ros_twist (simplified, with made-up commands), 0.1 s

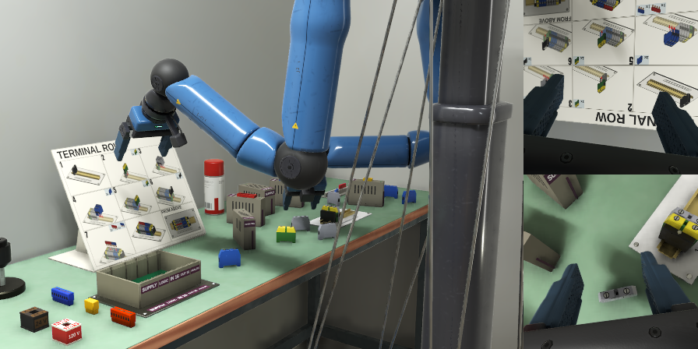R 385 -193 72, 50 -50 -71, -71 -70 0, 62. L 532 216 248, 63 -23 -74, 34 94 0, 94. Base. Camera -564 1248 490, 59 -79 -20, -80 -60 0

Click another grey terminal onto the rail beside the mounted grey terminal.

right_twist: {linear: {x: 0.000, y: -0.003, z: -0.086}, angular: {x: 0.00, y: 0.00, z: 0.19}}
right_gripper: {position: 0.062}
left_twist: {linear: {x: 0.000, y: 0.000, z: 0.000}, angular: {x: 0.00, y: 0.00, z: 0.00}}
left_gripper: {position: 0.094}
cmd_vel: {linear: {x: 0.000, y: 0.000}, angular: {z: 0.00}}
